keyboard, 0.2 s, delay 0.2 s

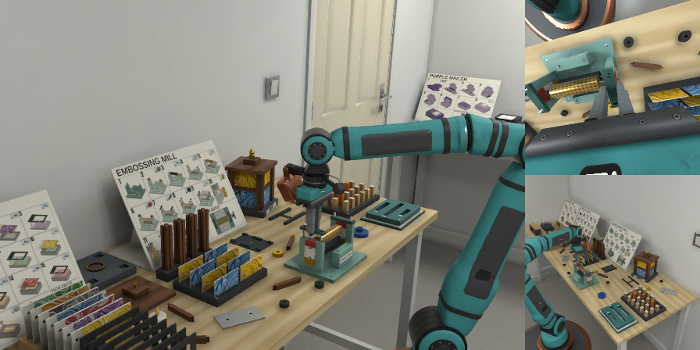R 148 618 1449, 0 100 0, -59 0 -81, 17. Base. Camera 756, 1 31 95, 100 -2 0

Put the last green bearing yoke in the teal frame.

> f5 w1 x17
